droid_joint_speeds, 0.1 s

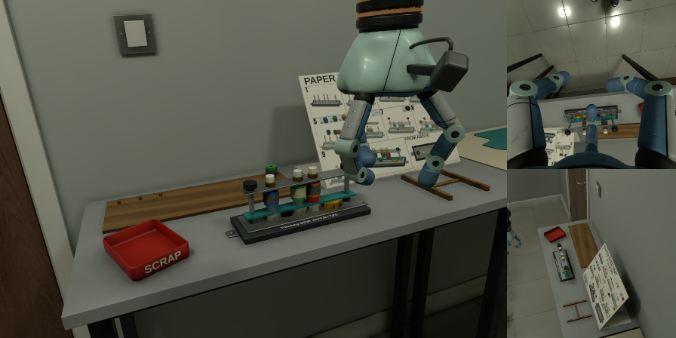R joints 7 9 115 0 48 -76, 396 -53 211, 0 -2 -100, 35 94 -2, 55, tips 0 -44 145, 27 16 134, -27 16 134. Torso joints 271. Base. Camera 32 90 357, 94 0 -34, -3 -100 -7

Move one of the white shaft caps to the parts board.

[-0.50, 0.17, -0.12, -0.07, -0.02, 0.85, 0.74, 0.000, 0.036, -0.032, 0.000, 0.000, 0.000, 0.000, 0.000, 0.000, 0.000, 0.000, 0.000, 0.00]
